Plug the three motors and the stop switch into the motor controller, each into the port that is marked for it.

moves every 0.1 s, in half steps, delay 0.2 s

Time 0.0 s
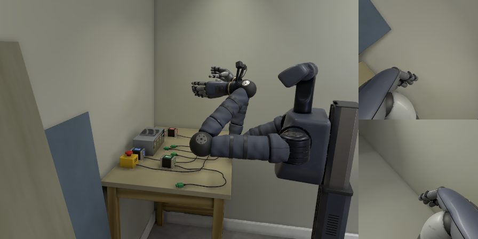C514 R545535677402492518519470594096t515488623i521606624m504606625r487607622l472604602e577626636 L529540590469498595594486530096t515512623i521394624m504394625r487393622l472396602e521589514

hold
R500496500 L500496500
R500486500e500486500 L500486500e500486500
R500474500e502474500 L500472500e500472500
R502460500e502462500 L502460500e500460500
R502452500e498452500 L502452500e500454500
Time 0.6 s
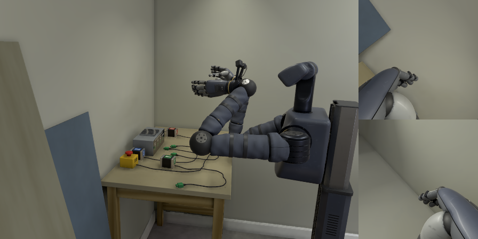C514 R545532678402492518519470594096t515488623i521606624m504606625r487607622l472604602e577623636 L529537591469498595594486530096t515512623i521394624m504394625r487393622l472396602e521586514

R502444500e495444503 L502446500e500448502
R500448500e495448503 L500448500e501450504
R500456500e498456500 L500456500e500458502
R500460500e500462500 L500460500e500462500
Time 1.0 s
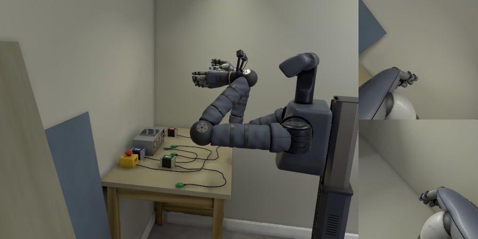C514 R545521677402492518519470593096t515488623i521606624m504606625r487607622l472604602e577612636 L529526590469498595594486530096t515512623i521394624m504394625r487393622l472396602e521575514

R500462498e502464500 L500462498e500462498
R500462498e502462500 L500460498e500462498
R500460500e500460498 L500460500e500460500
R500458500e500460500 L500460500e500460500
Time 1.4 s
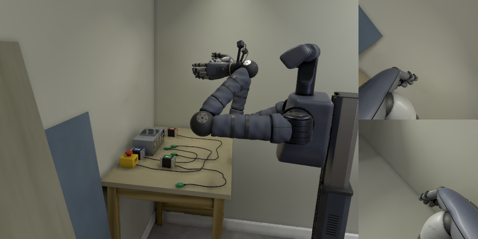C514 R545513677402493518519470594096t515488623i521606624m504606625r487607622l472604602e577604636 L529518590469498595594486530096t515512623i521394624m504394625r487393622l472396602e521567514

R500458500e500458500 L502460500e500458500
R500460500e502460500 L502460500e500458500
R502458500e502460498 L500458500e500458500
R502460500e502460498 L500458500e500458498
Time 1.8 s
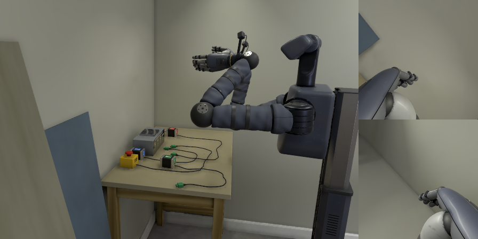C514 R545504677402493518519470594096t515488623i521606624m504606625r487607622l472604602e577595636 L529509590469498595594486530096t515512623i521394624m504394625r487393622l472396602e521558514

R500468500e505468497 L500466500e499464496
R500480500e505480497 L500480500e499476496
L500492500
hold
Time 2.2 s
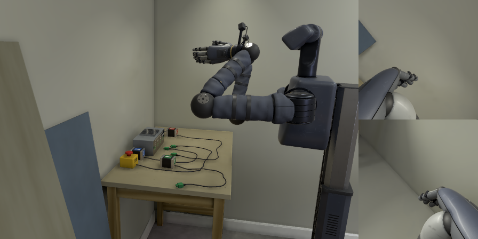C514 R545497677402492518519470593096t515488623i521606624m504606625r487607622l472604602e578588636 L529502590469498595594486530096t515512623i521394624m504394625r487393622l472396602e521551514

hold
hold
hold
B500500501
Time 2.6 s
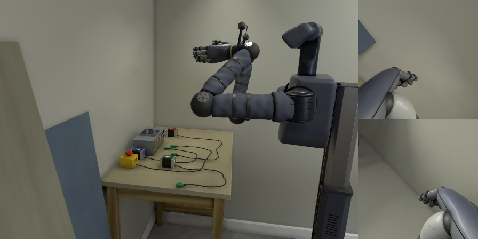C514 R545497677402492518519470594096t515488623i521606624m504606625r487607622l472604602e578588636 L529502590469498595594486530096t515512623i521394624m504394625r487393622l472396602e521551514

B500500505
B500500514
B500500523
R497498496 L499500496 B500500532
L499500494 B500500540
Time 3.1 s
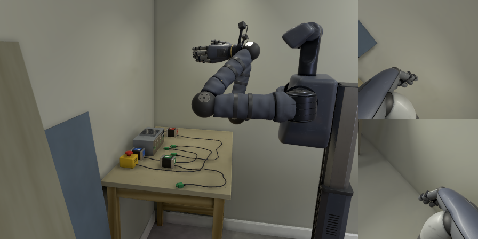C514 R541497674401492514516470594096t515488623i521606624m504606625r487607622l472604602e574588633 L528502587466498594593487534096t515512623i521394624m504394625r487393622l472396602e523551510

B500500548
R499498496 B500500554
B500500561
B500500567
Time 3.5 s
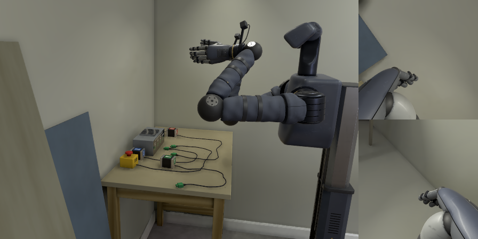C514 R527497662400492503505470595096t515488623i521606624m504606625r487607622l472604602e567588627 L524502573455498589589486544096t515512623i521394624m504394625r487393622l472396602e527551499

R500500498 B500500572
L501498496 B500500576
B500500579
B500500582
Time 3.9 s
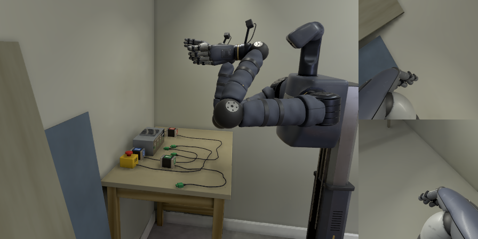C514 R506497637402492483486470594096t515488623i521606624m504606625r487607622l472604602e553588611 L521502550438498579578486561096t515512623i521394624m504394625r487393622l472396602e538551478

B500500584
B500500585
R502498498 B500500585
B500500584
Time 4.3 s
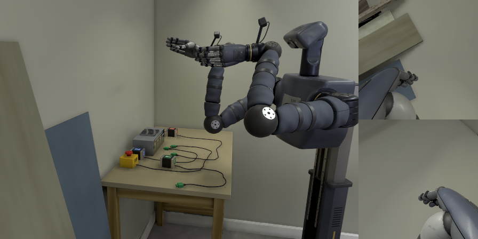C514 R487497597410492457461470587096t515488623i521606624m504606625r487607622l472604602e538588582 L525502517419498559559486580096t515512623i521394624m504394625r487393622l472396602e564551451

B500500582
B500500579
B500500575
R501500504 L500500502 B500500570
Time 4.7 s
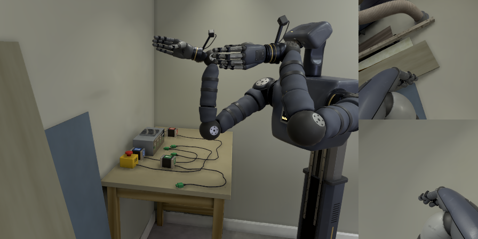C514 R480497563421493439443470577096t515488623i521606624m504606625r487607622l472604602e534588563 L535502493409498540540486590096t515512623i521394624m504394625r487393622l472396602e584551438

B500500564
B500500558
B500500552
B500500545
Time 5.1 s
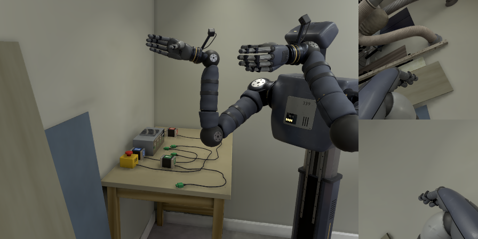C514 R481497527437492423428470562096t515488623i521606624m504606625r487607622l472604602e533588536 L550502471402498519519486597096t515512623i521394624m504394625r487393622l472396602e613551428

L498500502 B500500536
R499500504 B500500528
R499500504 B500500519
B500500511
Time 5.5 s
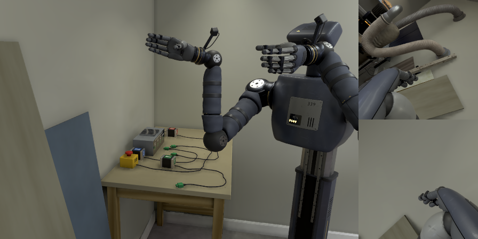C514 R484497511445492417422470554096t515488623i521606624m504606625r487607622l472604602e535588526 L558502462400498509509486599096t515512623i521394624m504394625r487393622l472396602e624551426

R499500504 L498500502 B497500503
B487500500
R501498504 L501498504 B472500499
B457500500
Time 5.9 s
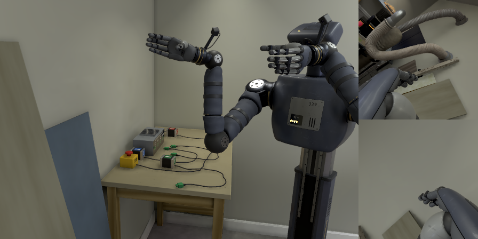C514 R485497508448493415420470552096t515488623i521606624m504606625r487607622l472604602e537588523 L561502461400498506506486599096t515512623i521394624m504394625r487393622l472396602e630551427

B447500500
B442500500
B443500500
B449500500
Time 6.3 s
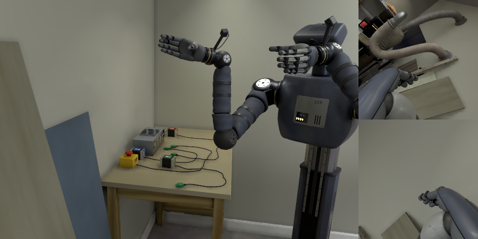C514 R498497521448492415420470552096t515488623i521606624m504606625r487607622l472604602e547588534 L573502475400498506506486599096t515512623i521394624m504394625r487393622l472396602e640551437

B460500500
B474500500
hold
hold
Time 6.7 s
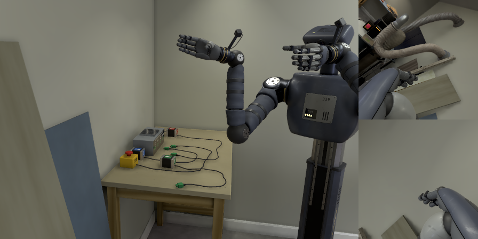C514 R513496538448492415420470552096t515488623i521606624m504606625r487607622l472604602e563588552 L588502491400498506506487599096t515512623i521394624m504394625r487393622l472396602e656551455

hold
hold
hold
hold
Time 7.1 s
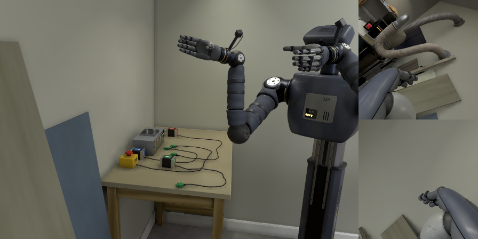C514 R512497536448493415420470552096t515488623i521606624m504606625r487607622l472604602e563588552 L587502489400498506506486599096t515512623i521394624m504394625r487393622l472396602e656551455

hold
hold
hold
hold
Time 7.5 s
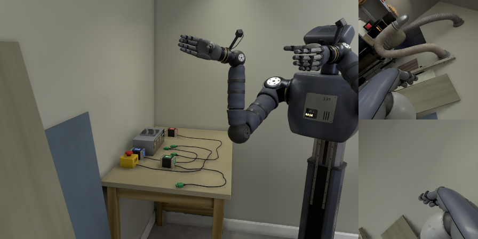C514 R513497537448492415420470552096t515488623i521606624m504606625r487607622l472604602e563588552 L588502490400498506506487599096t515512623i521394624m504394625r487393622l472396602e656551455

hold
Rm500498500
Ri498500500m500481499r500489501l500498501
Ri496500500m500456485r500458494l502476507
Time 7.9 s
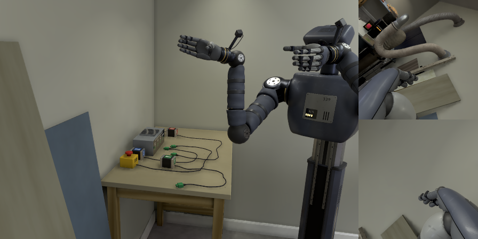C514 R513497537448492415420470552096t515488623i521606624m504606625r487607622l472604602e563588552 L588502490400498506506487599096t515512623i521394624m504394625r487393622l472396602e656551455

Ri495500500m502446462r502437467l506446496
Rm502460457r503451448l507440468
Ri498500500m502484470l505463455
Rl501490466
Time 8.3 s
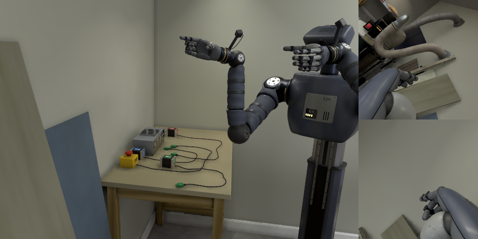C514 R512497537448493415420470552073t515488623i516604624m505547590r489542589l477548596e563588552 L588502490400498506506486599096t515512623i521394624m504394625r487393622l472396602e656551455

Rm500499494l500500486
Rt500501500i500499500m500500496r500501495l500501494
R497508505t500509501i500491501e495510513
R490522512t500514501i500488501e485526538
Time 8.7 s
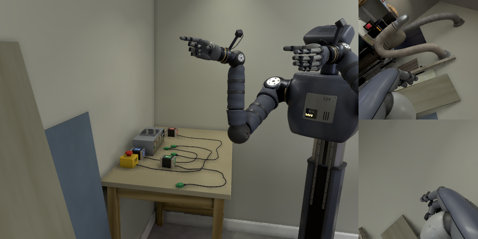C514 R513497537448492415420470552071t515488623i515605624m506543576r490540569l479538562e563588552 L588502490400498506506486599096t515512623i521394624m504394625r487393622l472396602e656551455

R480540522500502498500t500515501i500485501r500500499e478544564
R472558532499506496500t500513500i500486500e479558586
R465572540499510494500t500513500i500487500e490564598
R463582546500514490500t500513500i500488500e512564579
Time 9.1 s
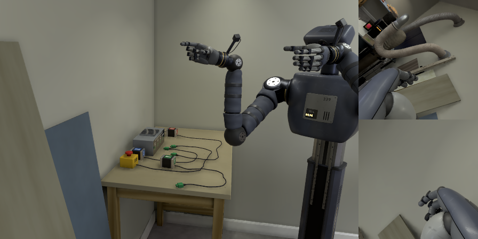C514 R509505541446493416421471554045t515505624i515587625m506544575r490540566l479539560e560596564 L588502490400498506506486599096t515512623i521394624m504394625r487393622l472396602e656551455

R463586548499520486500t500508500i500494500m500500499l500500499e530558555
R467586548499526484500t501520497i501481497m500500497r500500497l501501498e530552549
R469586547500530482500t500502500i500498500m500499500r499500500l501500500e530544545
R469586549499530478500t500507499i500492499m500499500r499500500e536536527
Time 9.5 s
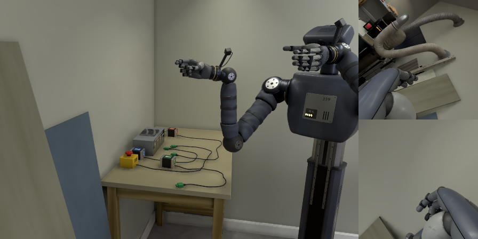C514 R501523551434498425427479565022t515521624i516572625m506544573r490540565l479539559e564609578 L588502490400498506506486599096t515512623i521394624m504394625r487393622l472396602e656551455

R472586551499532478500t499493501i499507501m500500502r500500501l500500501e531530532
R474584552499532478500e526528538
R478584553499532478500e528526525
R479584555499534478500e530524518
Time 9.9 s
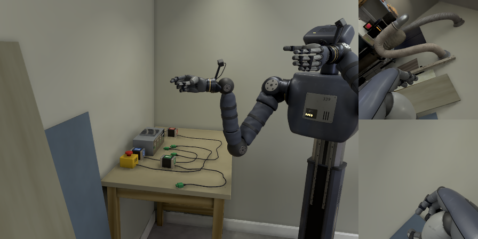C514 R495539561421508439439488578020t515522624i515571625m506543574r490540566l479539559e569615584 L588502490400498506506486599096t515512623i521394624m504394625r487393622l472396602e656551455

R483586557499534478500e522520536
R486584560499532478500e520518537
R489582564498532478500e525518521
R491582565498532480500e528516508
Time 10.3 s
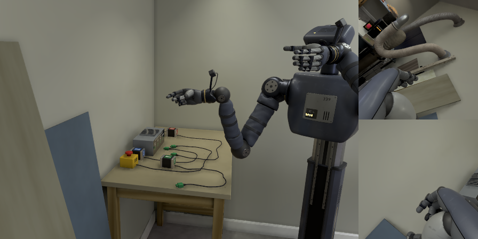C514 R490560576410522462460498592025t515519624i515575625m506543575r490540566l479539559e576621593 L588502490400498506506486599096t515512623i521394624m504394625r487393622l472396602e656551455

R493582565500530480500e523514522
R497580566500530480500e512510538
R500578569499530478500e514508536
R503578573499530478500e518508519
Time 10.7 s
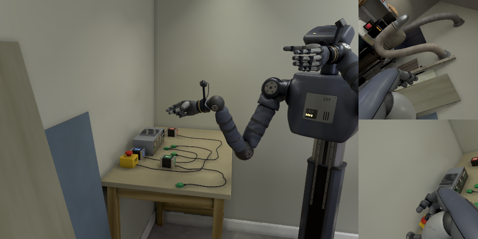C514 R488576589408534479479503598025t515519624i515575625m506543575r490540566l479539559e581624595 L588502490400498506506486599096t515512623i521394624m504394625r487393622l472396602e656551455

R506578570498530480500e522508510
R510578569498530480500e520508508
R512576569500530480500e518508509
R513576571500530480500e516506507
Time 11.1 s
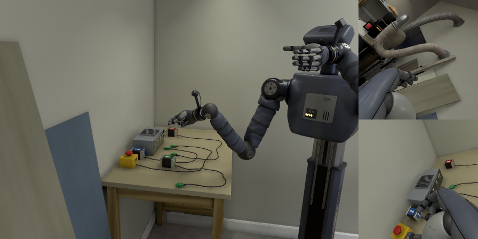C514 R490595607413549501504506600025t515519624i515575625m506543575r490540566l479539559e586626601 L588502490400498506506486599096t515512623i521394624m504394625r487393622l472396602e656551455

R515576571500530480500e516506507
R519576572498528482500e514504509
R522578569498526482500e517506511
R524578569499524484500e519506512
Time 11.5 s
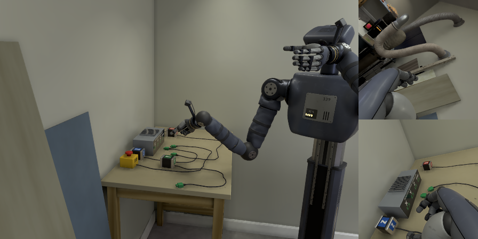C514 R493612623423561518526504596025t515519624i515575625m506543575r490540566l479539559e589627603 L588502490400498506506486599096t515512623i521394624m504394625r487393622l472396602e656551455

R524578567499522486500e522506516
R526578566500518488500
R525576562500512492500
R521570555501508494500
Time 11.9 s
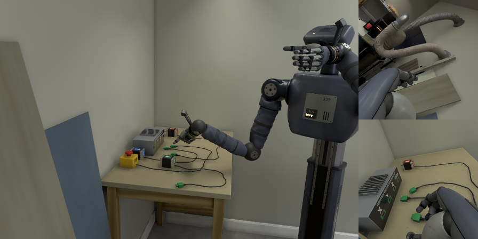C514 R499629637433569529541501591025t515519624i515575625m506543575r490540566l479539559e594628607 L588502490400498506506486599096t515512623i521394624m504394625r487393622l472396602e656551455

R514556540
R508540527e515500525
R503524514e508498527
Re501498516
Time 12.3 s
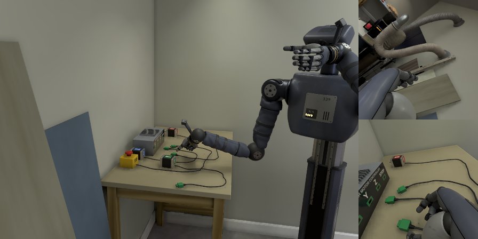C514 R502642647436570532545500589025t515519624i515575625m506543575r490540566l479539559e599629611 L588502490400498506506486599096t515512623i521394624m504394625r487393622l472396602e656551455

R500502500
hold
hold
R493502504
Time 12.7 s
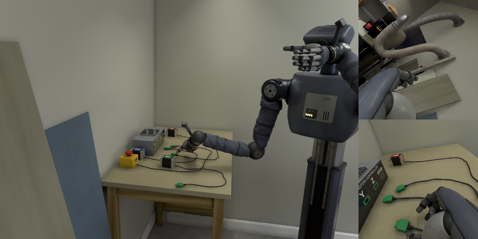C514 R502643647436570532545500589025t515519624i515575625m506543575r490540566l479539559e599629613 L588502490400498506506486599096t515512623i521394624m504394625r487393622l472396602e656551455

R483506506t500501500e484496511
R475516509t500504500i500498500m500500499e479494519
R472528512t501510499i501491499m500500497r500500498l500500499
R476532511498498500500t500502500i500499500m500500499r500500501l500500501
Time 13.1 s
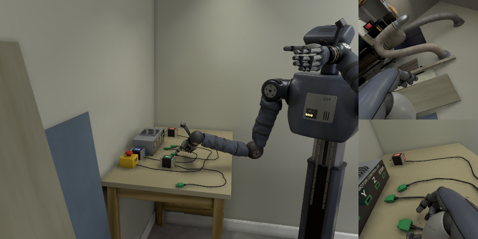C514 R499645648436570532545500589024t515520624i515574625m506544574r490540566l479539559e597628615 L588502490400498506506486599096t515512623i521394624m504394625r487393622l472396602e656551455

R485528505t501507499i501493499m500500499r500500499l500500499
R493518504t500497501i500502501m500500502r500500501l500500501
hold
Ri499503501
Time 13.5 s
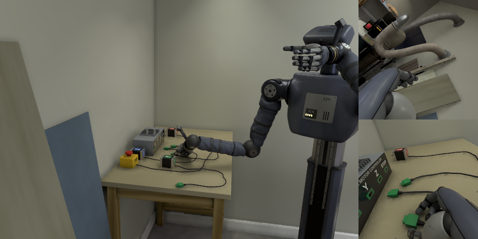C514 R495650650436570531544501590014t516526624i516568625m506543573r490540565l478539559e594628615 L588502490400498506506486599096t515512623i521394624m504394625r487393622l472396602e656551455

Rt499504500i499496500
Rt499506500i499495500
Rt499506500i499494500
Rt499505500i500493500
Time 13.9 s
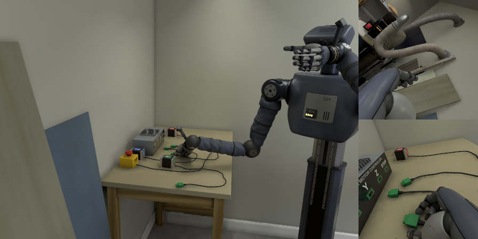C514 R495650650436570531544500590014t516527625i515569626m506543574r490540566l478539560e594628615 L588502490400498506506486599096t515512623i521394624m504394625r487393622l472396602e656551455

Rt499502499
Rt500508497i501490497m500500499r500500499l501500499
R500504498t501515495i502483494m500500497r500500497l501500497
Rt502521493i503480492
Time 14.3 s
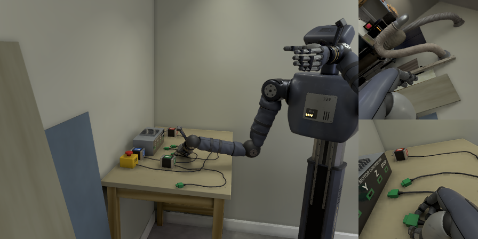C514 R496650650436570531544500590010t515530624i515565626m506543574r490540566l479539560e594628615 L588502490400498506506486599096t515512623i521394624m504394625r487393622l472396602e656551455

Ri503481493m500500497r500500497l501500497
Rm500500497r500500497l501500497
Rt501520494i503482494m500500497r500500497
Rm500500497r500500497l500500498
